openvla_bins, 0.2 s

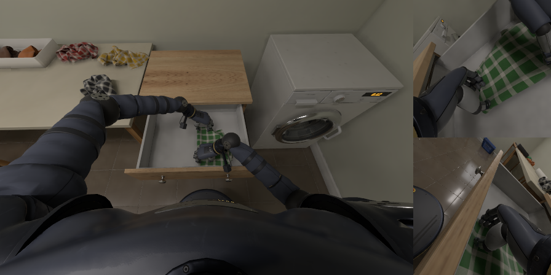R -9 120 710, -1 47 88, -100 0 -1, 36, tips 15 21 124, 21 72 126, 4 72 125, -13 73 122, -27 75 110. L -18 -48 800, 1 47 88, -100 1 0, 36, tips 15 -21 124, 21 -72 125, 4 -73 125, -13 -73 122, -27 -75 109. Base. Head 0 62. Camera 1378, 0 -47 -88

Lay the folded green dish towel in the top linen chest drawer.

128 129 130 128 128 128 95 128 128 128 128 128 128 128 128 128 128 128 128 128 128 128 128 129 130 128 128 128 96 128 128 128 128 128 128 128 128 128 128 128 128 128 128 128 128 128 128 128 128
